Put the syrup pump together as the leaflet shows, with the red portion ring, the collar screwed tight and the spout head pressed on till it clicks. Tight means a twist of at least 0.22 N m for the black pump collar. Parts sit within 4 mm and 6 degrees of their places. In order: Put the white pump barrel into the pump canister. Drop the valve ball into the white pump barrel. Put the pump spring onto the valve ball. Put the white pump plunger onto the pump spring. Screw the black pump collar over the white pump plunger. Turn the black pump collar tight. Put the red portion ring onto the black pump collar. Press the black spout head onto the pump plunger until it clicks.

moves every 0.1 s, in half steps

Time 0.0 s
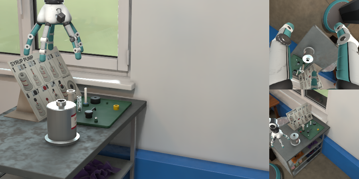C518 R437575562500600500416500555158t500410647i585472647m553573647r447573647l415472647e359473510

R499498498
B501497500
B503490500
B506481500
B509471500
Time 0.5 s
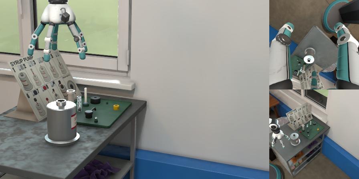C518 R442574560500600500416500555158t500410647i585472647m553573647r447573647l415472647e363473509

B511462500
B513454500
B516448500
B517443500
B518439499
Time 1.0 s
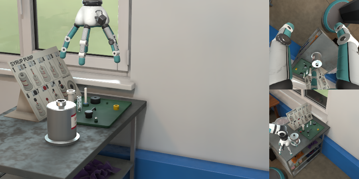C518 R470575552500600500416500555158t500410647i585472647m553573647r447573647l415472647e389473501

B519436499
B520435500
B519435500
B519437500
B518441500
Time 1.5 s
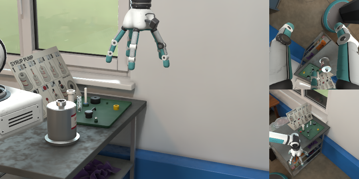C518 R506575542500600500416500555158t500410647i585472647m553573647r447573647l415472647e424473491

B516446500
B514452500
B512459500
B510468499
B507477499
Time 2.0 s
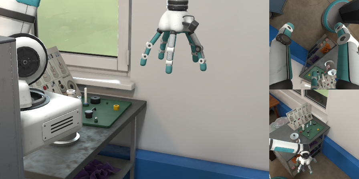C518 R529575534500600500416500555158t500410647i585472647m553573647r447573647l415472647e448473483

B504486500
B502494501
B502497504
B505494509
B510488516
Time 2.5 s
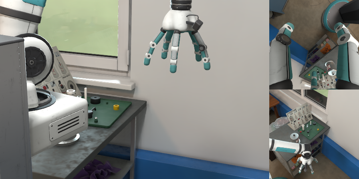C518 R530574536500600500415500553158t500410647i585472647m553573647r447573647l415472647e453473483

B514483522
B517478527
B520474533
B523471539
B526467544
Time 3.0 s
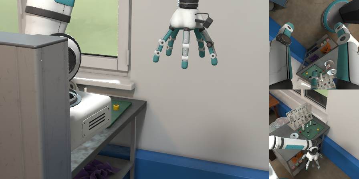C518 R538574551500600500410500543158t500410647i585472647m553573647r447573647l415472647e466473488

B530463548
B533460553
B536457557
B538455561
B540452565
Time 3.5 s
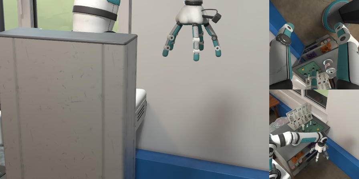C518 R545575577500600500403500522158t500410647i585472647m553573647r447573647l415472647e487473500

B542450568
B545448570
B546447572
B547445574
B547444575
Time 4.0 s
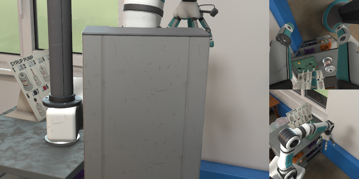C518 R546575609500600500400500498158t500410647i585472647m553573647r447573647l415472647e511473522

B548444576
B548444576
B548444576
B548445575
B547446574
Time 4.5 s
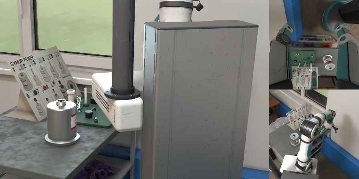C518 R538575645500600500405500470158t500410647i585472647m553573647r447573647l415472647e528473552

B545447572
B544449570
B542450567
B540452564
B538455560
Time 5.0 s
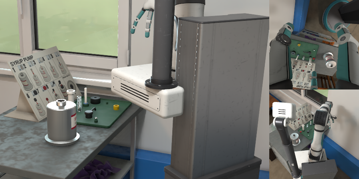C518 R519575677500600500417500444158t500410647i585472647m553573647r447573647l415472647e536473582

B535458556
B532461552
R501498496 B529464548
B526468543
B523472538
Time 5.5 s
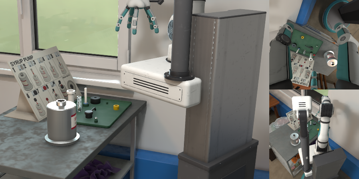C518 R503575695500600500429500430158t500410647i585472647m553573647r447573647l415472647e537473605

B520476532
B516480526
B512484521
B508488515
B505493508
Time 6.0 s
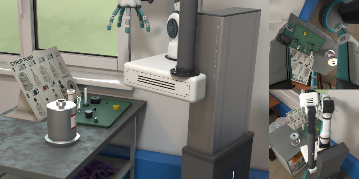C518 R494575701500600500435500424158t500410647i585472647m553573647r447573647l415472647e535473616

hold
hold
hold
hold
hold
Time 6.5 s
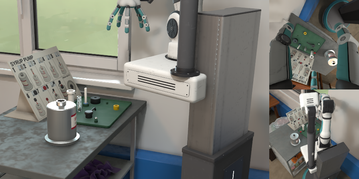C518 R494575701500600500435500424158t500410647i585472647m553573647r447573647l415472647e535473617

hold
hold
R489504497t500501500i499500500l501500500
R471512495t500504500i496501500m498497500r502497500l504501500
R451522493t500507500i493502500m496494500r504494500l507502500
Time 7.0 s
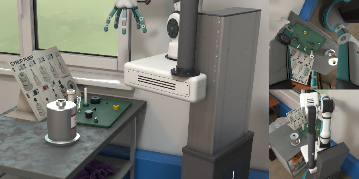C518 R490577701500600500435500424158t500413647i582473647m551571647r449571647l418473647e534473618

R434532490t500509500i491503500m494492500r506492500l509503500
R418542489t500510500i491503500m494492500r506492500l509503500
R412548489t500508500i490503500m494492500r506492500l509503500
R411552487t500506500i490503500m494491500r506492500l510503500
R412556489t500505500i490504500m494491500r506491500l510504500
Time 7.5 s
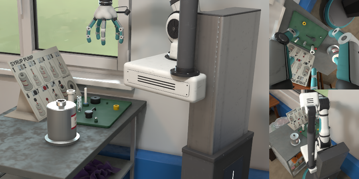C518 R466590698501600500435500424127t500427647i567478647m542557647r458558647l433478647e523478626

R414560489t500506500i490504500m494491500r506491500l510504500
R416562488t500507500i490504500m494491500r506491500l510503500
R420566489t500508500i490503500m493491500r507491500l511503500
R423570490t500508500i489503500m493491500r507491500l511503500
R427576490t500508500i489503500m493491500r507491500l511504500
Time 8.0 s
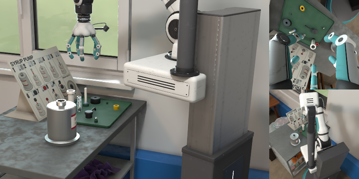C518 R443608695501600500435500424097t500438647i552483647m532544647r468544647l449483647e506488635

R434580492t500508500i489504500m493491500r507491500l511504500
R443586494t500508500i489504500m493491500r507491500l511504500
R451588493t500509500i489504500m493491500r507491500l511504500
R466584494t500510500i494502500m497495500r503495500l506502500
R480574496t500511500i494502500m497495500r503495500l506502500
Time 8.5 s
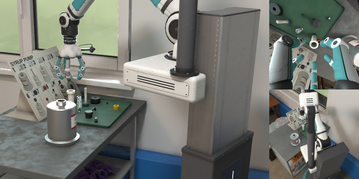C518 R430632693501600500435500424069t500453647i537488647m523532647r477532647l463488647e491503642

R492554501t500511500
R498536501t500502499i497501499m498498499r502498499l503501499
R502516499t500508498i488504496m492489496r508489496l512504496
Rt500503500i499500500m499499500r501499500l501500500
Rt500504501i502499501l498499501
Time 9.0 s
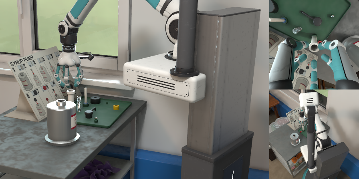C518 R429639692500600500435500424051t500463646i530490646m519526646r481526646l470490646e488509644

Rt500501501
Rt500501500
hold
R504498501
R506496500i501500500l499500500
hold
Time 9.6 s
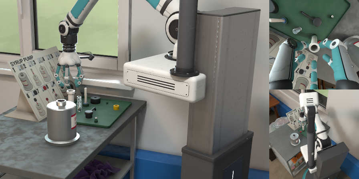C518 R429638692500600500435500424055t500464647i534489647m521528647r479529647l466489647e488508644

hold
hold
R503508501t500504500i497501500m498498500r502498500l503501500
R504520501t500504499i494502498m497495498r503495498l506502498
R504530501t500501500i499500500m499499500r501499500l501500500
R504532501t500502499i497501499m498497499r502497499l503501499
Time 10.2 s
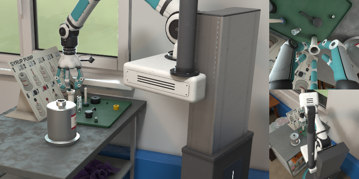C518 R429643693500600500435500424048t500467646i531490646m519525646r481526646l469490646e487511645

R504526501t500506498i492502497m495493497r505493497l508502497
R504520499t500501500i499500500m499499500r501499500l501500500
R504510499t500498501i503499501m502503501r498503501l498499501
hold
hold
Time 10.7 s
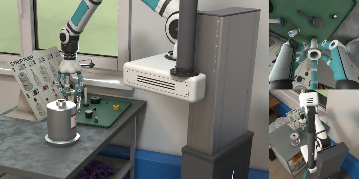C518 R429647693500600500435500424047t500468646i530490646m518525646r482525646l470490646e486513646

Rt500501501i500500501m500500501r500500501l500500501
Rt500504501i497501501m498497501r502497501l503501501
Rt500505500i496501500l504501500
Rt500506500i495502500m497496500r503495500l505502500
Rt500506500i495502500m496495500r504495500l505502500
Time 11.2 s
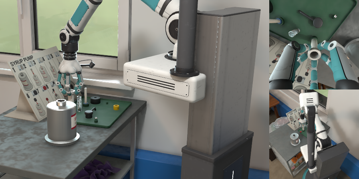C518 R429647693500600500435500424038t500474647i527491647m516522647r484522647l474491647e486513646

Rt500506500i495502500m496495500r504495500l505502500
Rt500502500i495502500m496495500r504495500l505502500
Rt500503498i498500499m498497498r502497498l502501499
Rt500508496i492502496m494492495r506492495l508503496
Rt500513494i485505492m490486491r510487491l515505492
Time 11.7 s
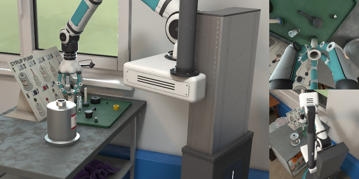C518 R430647693500600500435500424033t500476647i524492647m515520647r485520647l477493647e486513646

Rt500515492i482506490m488483489r512483489l519506489
Rt500515493l518505490
Rm488484490r511484490
hold
hold
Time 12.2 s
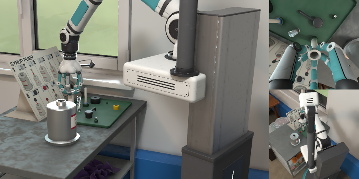C518 R430647693500600500435500424032t500476647i523493646m514520647r486519647l477493646e486513646

R502484499
R502468499
R502452499
R503442497
R503432489
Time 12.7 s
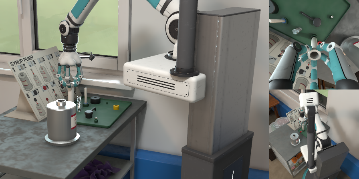C518 R429637692500600500435500424032t500476647i523493646m514520647r486519647l477493646e489508644

R502424474
R500422456
R498424437
R499430427
R498438418
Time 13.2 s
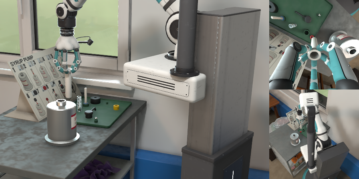C518 R429617677500600501435500424032t500476647i523493646m514520647r486519647l477493646e495494632

R499444414
R500450411
R499454410
R499458408
R498464406
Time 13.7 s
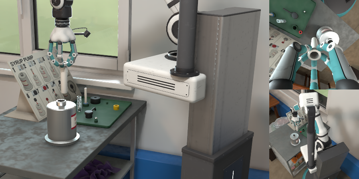C518 R428605652500600501435501424032t500476647i523493646m514520647r486519647l477493646e503483618

R499470408
R499478416
R500488430
R501498451
R503506472
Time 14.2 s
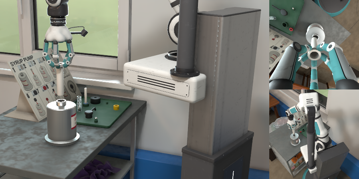C518 R428602633500600500435501424032t500476647i523493646m514520647r486519647l477493646e507479609

R503506489
R503502497
hold
hold
R506508500
R511518501
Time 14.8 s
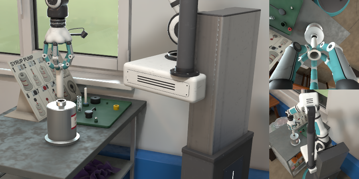C518 R428603632500600500435500424032t500476647i523493646m514520647r486519647l477493646e506480609

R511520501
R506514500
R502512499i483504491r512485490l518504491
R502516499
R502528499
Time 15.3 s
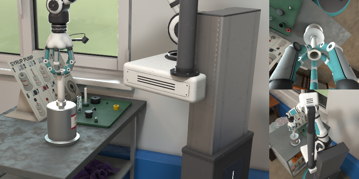C518 R429608632500600500435500424032t500476647i523493646m514520647r486519646l478493646e504481609

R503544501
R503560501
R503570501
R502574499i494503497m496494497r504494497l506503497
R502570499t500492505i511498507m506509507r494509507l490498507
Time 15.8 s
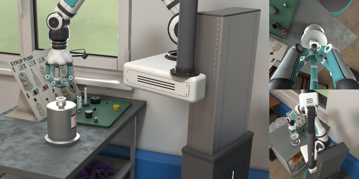C518 R428625632501600500435500424005t500488642i510495640m506508640r494508640l490496640e494487612

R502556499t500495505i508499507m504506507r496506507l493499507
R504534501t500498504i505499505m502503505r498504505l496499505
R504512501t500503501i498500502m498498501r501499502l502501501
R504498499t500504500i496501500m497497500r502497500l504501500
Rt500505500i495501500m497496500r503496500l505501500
